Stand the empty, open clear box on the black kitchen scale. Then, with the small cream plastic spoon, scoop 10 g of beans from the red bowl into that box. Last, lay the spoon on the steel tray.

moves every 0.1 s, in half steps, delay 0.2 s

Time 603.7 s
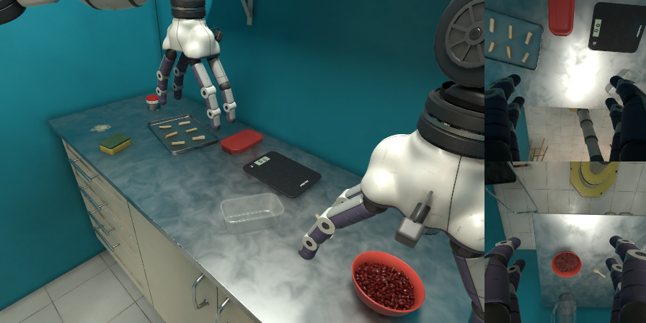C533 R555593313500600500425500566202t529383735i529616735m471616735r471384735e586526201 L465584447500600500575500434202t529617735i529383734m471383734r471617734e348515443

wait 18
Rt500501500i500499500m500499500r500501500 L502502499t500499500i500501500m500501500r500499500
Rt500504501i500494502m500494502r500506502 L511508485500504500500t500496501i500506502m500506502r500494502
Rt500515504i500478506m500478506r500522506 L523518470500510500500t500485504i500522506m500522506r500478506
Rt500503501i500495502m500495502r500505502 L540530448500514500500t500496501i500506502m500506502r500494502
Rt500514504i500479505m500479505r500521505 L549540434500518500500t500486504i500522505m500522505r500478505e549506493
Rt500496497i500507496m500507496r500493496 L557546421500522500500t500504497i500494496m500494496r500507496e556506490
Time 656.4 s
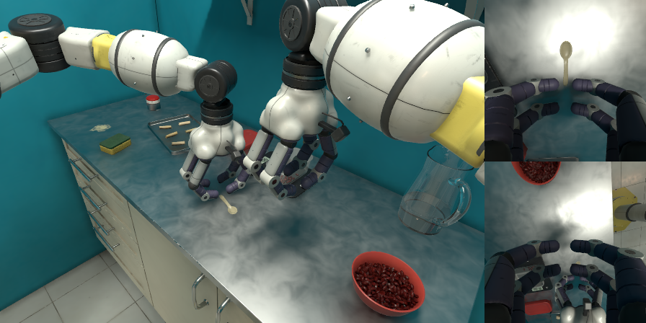C533 R527601379500600500417500444020t529477711i529523710m471523710r471477710e573538272 L483641421500600500414500449026t529526711i529475710m471475710r471525710e369544447

L502514499
L500514500e506500498
hold
Lr500501501
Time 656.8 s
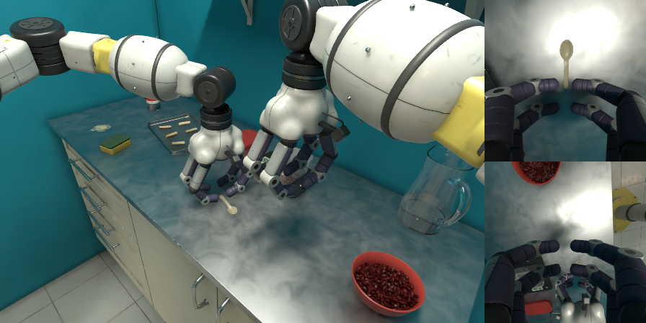C533 R527601378500600500417500444020t529477711i529523710m471523710r471477710e573538272 L483644421501600499414500449025t529525710i529475710m471475710r471525710e369546448

Lm500499501
hold
Lt500495501i500504501m500504501r500496501
hold
Lt500496500i500505500m500505500r500495500
Lt500497500i500505500m500505500r500495500
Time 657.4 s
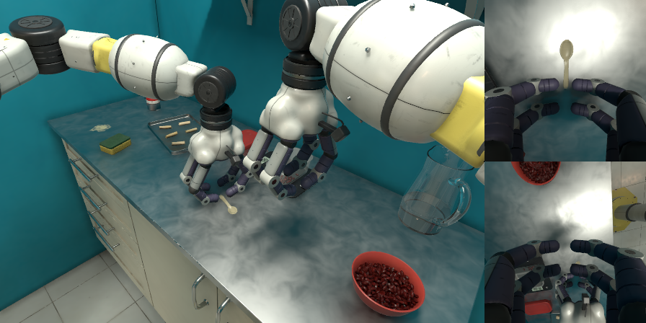C533 R527601378500600500417500444020t529477711i529523710m471523710r471477710e573538272 L483644421500600500414500449024t529524710i529475710m471475710r471525710e369545447

Lt500497500i500505500m500505500r500495500
Lt500497500i500505500m500504500
Lt500497500i500505500m500504500r500496500
Lt500497500i500505500m500504500r500496500
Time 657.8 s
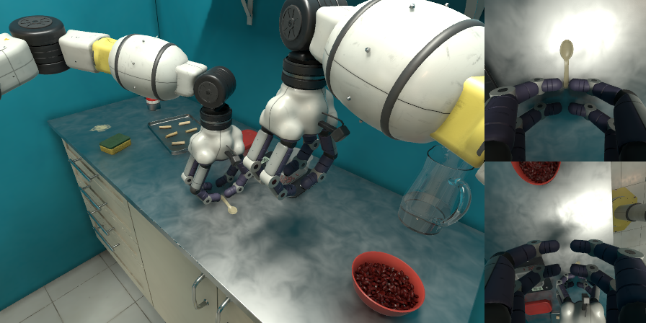C533 R527601378500600500417500444020t529477711i529523710m471523710r471477710e573538272 L483644421501600500414500449012t529519710i529482710m471482710r471518710e369545448

Lt500496501i500505501m500504501r500496501
Lt500501501i500500501m500504501r500496501
Li500499500m500504501r500496501
Lt500499499i500503498m500501499r500499499
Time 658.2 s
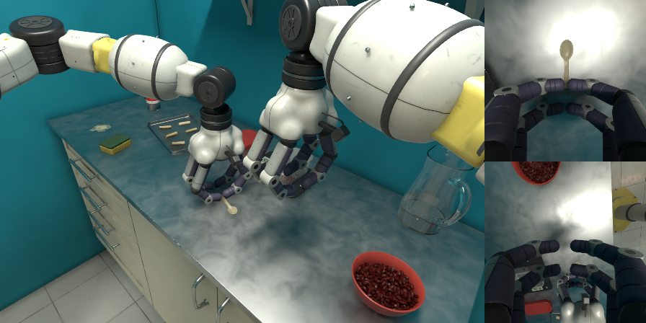C533 R527601378500600500417500444020t529477711i529523710m471523710r471477710e573538272 L483644421501600500414500449004t529516711i529487711m471487710r471513710e369545448

L499508498t500496498i500506497m500503498r500497498
Lt500494497i500508496m500505496r500495496
Lt500495498m500506497
Lt500497499i500505498m500503499r500497499
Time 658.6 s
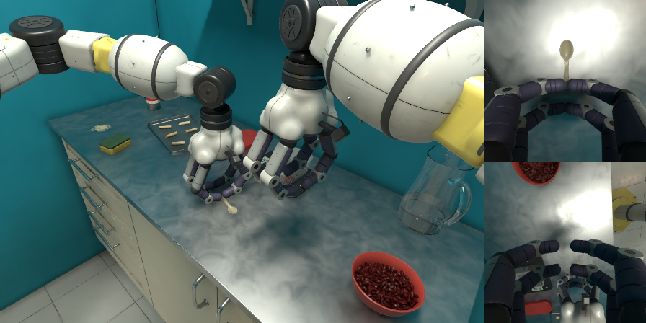C533 R527601378500600500417500444020t529477711i529523710m471523710r471477710e573538272 L483644421501600500414500449003t529516710i529487710m471489710r471511710e369545448

hold
L500506500501500502500r500498499
hold
L500504500
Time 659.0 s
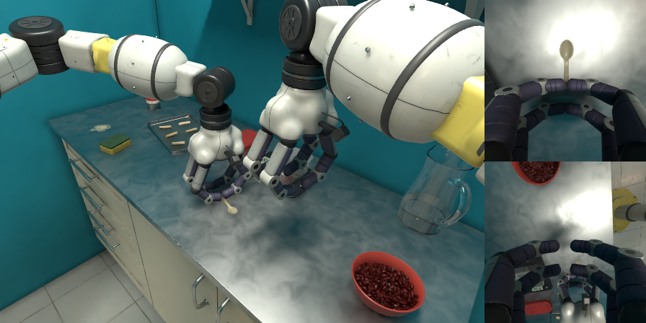C533 R527601378500600500417500444020t529477711i529523710m471523710r471477710e573538272 L483644420501600499414500449002t529515710i529488710m471489709r471511709e368546448

L498496501
L498484501
L500464500
L498448501
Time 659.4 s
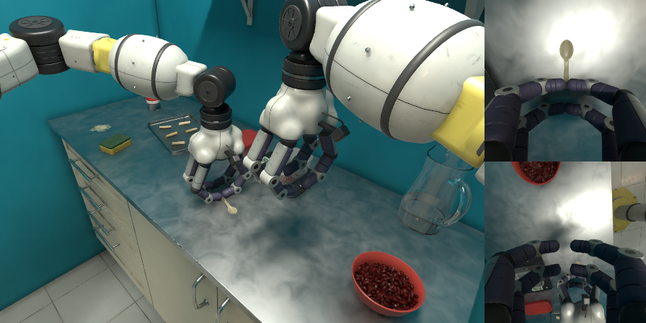C533 R527601378500600500417500444020t529477711i529523710m471523710r471477710e573538272 L483644421501600499414500449002t529515710i529488710m471489709r471511709e369545448

L495430511e494464495
L488422525e483462497
L473446555498498501500e465478505
L456476584e446496513
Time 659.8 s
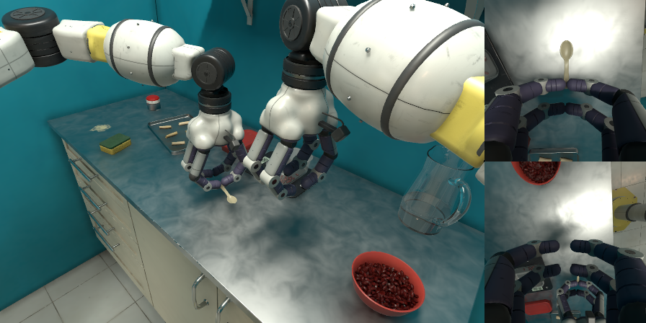C533 R527601378500600500417500444020t529477711i529523710m471523710r471477710e573538272 L482631422501600500414501449001t529515710i529488710m471489710r471511709e367540447

L447498600498498501500e441510517
L447500600e440510515
L449498596501498502500e449508511
L449500596e452508509
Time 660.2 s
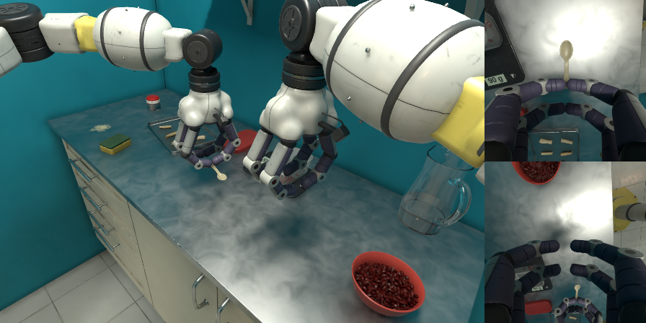C533 R527601379500600500417500444020t529477711i529523710m471523710r471477710e574538271 L473626440501600499415500448001t529515710i529488710m471489710r471511709e357538449

L449500598503496501500e454504507
L449500596
L449498596
L449500596503498501500
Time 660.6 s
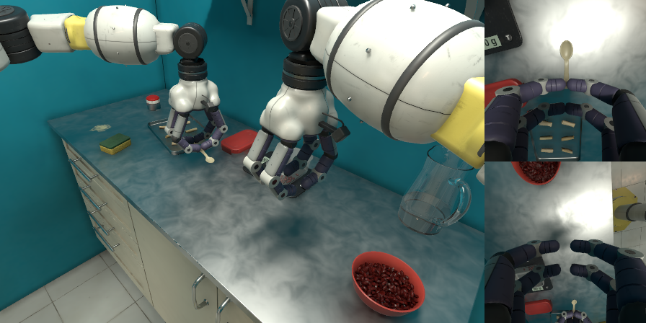C533 R527601379500600500417500444020t529477711i529523710m471523710r471477710e574538271 L462626461501600498416500446001t529515710i529488710m471489710r471511709e345540452

L451502597e471506503
L449500598e477500502
L451498595504498502500e481500501
L450498593504496502500e484504501
